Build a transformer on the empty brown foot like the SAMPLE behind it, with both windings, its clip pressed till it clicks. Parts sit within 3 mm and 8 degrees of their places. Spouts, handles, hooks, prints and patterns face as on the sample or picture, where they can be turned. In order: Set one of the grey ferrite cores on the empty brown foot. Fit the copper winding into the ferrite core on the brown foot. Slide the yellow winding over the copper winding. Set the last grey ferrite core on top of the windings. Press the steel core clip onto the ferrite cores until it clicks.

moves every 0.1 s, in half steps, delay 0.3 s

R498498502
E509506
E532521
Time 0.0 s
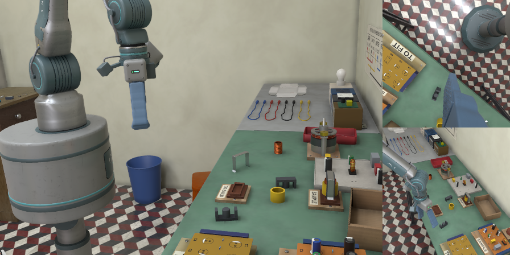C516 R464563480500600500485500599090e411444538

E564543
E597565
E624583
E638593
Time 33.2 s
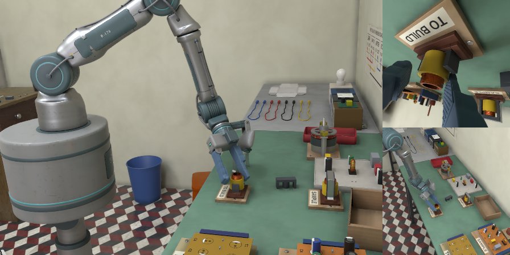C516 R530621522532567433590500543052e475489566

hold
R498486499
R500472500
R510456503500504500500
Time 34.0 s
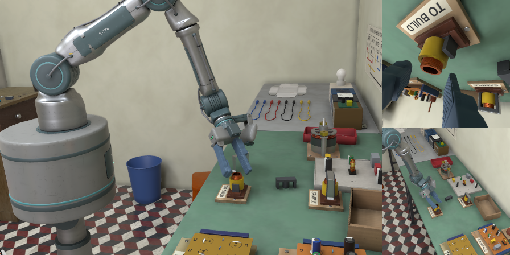C516 R534613523529567432592500540052e473484566

R593506516500538500500
R585514515498534498500
R577518512498530498500
R563522510500524498500
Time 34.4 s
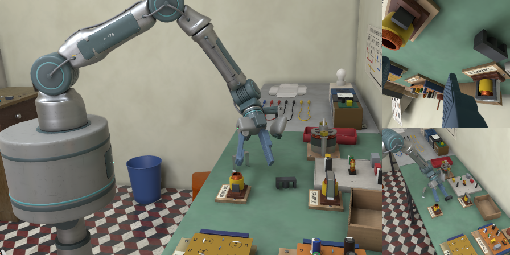C516 R553611526510567427599501515078e481499570

R550526508500518498500
R528524504498510496500
R508522502
R500510500
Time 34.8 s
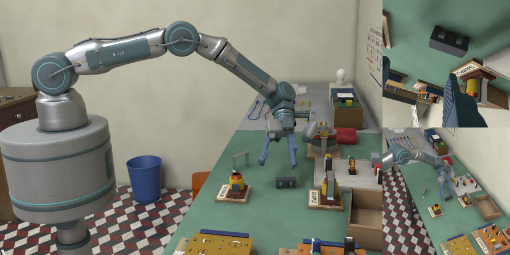C516 R568617528495568426600501495078e488526571

hold
hold
R498504500
R500514500
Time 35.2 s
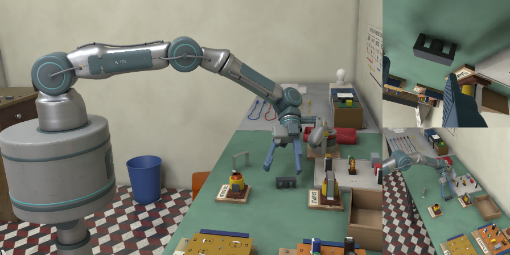C516 R570620528495567426600500494078e489532571

R498526500
R498532498
R496528498
R496518500
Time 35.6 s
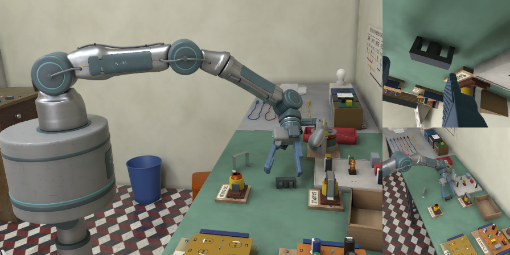C516 R570623528495567426600500494078e489535571

R496506502
hold
R496496500
R496496500500500500469
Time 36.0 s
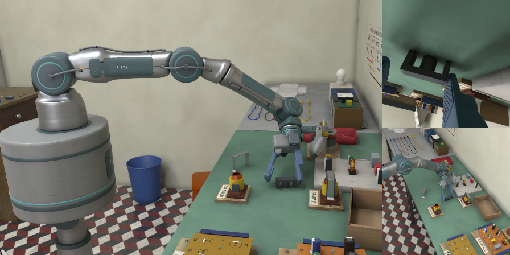C516 R570628528495567426600500494078e489540571

hold
hold
hold
hold
hold
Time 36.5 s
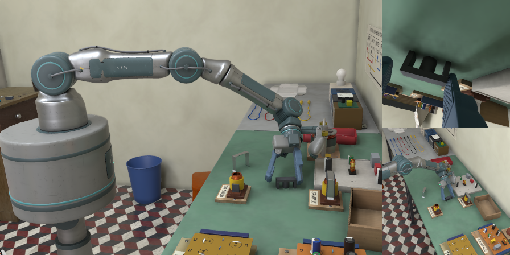C516 R570628528495567426600500494059e489540571

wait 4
R496496498
R494496498
hold
hold
hold
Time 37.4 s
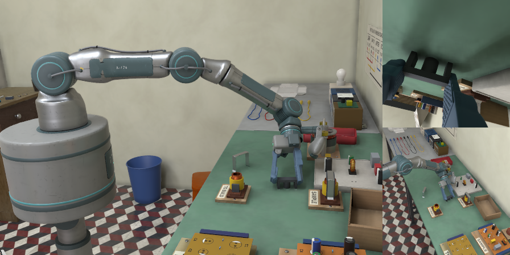C516 R570628528495567426600500494059e489540571

R496486500
R494474500500498500500
R486462499500486500500
R474460499500474500500
